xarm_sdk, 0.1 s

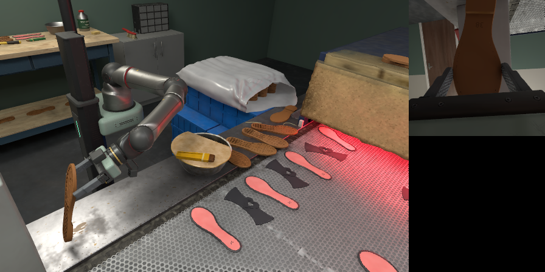R -373 -551 199, -92 15 -37, -16 -99 0, 84. Base. Camera -506 -1217 733, 58 61 -53, 74 -68 3
arm.set_servo_cartesian([-372.8, -550.7, 199.2, -179.5, 68.4, -8.4])
arm.set_gripper_position(652)
base.move(0.0, 0.0, 0.0)

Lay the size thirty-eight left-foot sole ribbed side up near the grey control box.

arm.set_servo_cartesian([-359.7, -553.1, 184.0, -179.8, 67.6, -8.7])
arm.set_gripper_position(606)
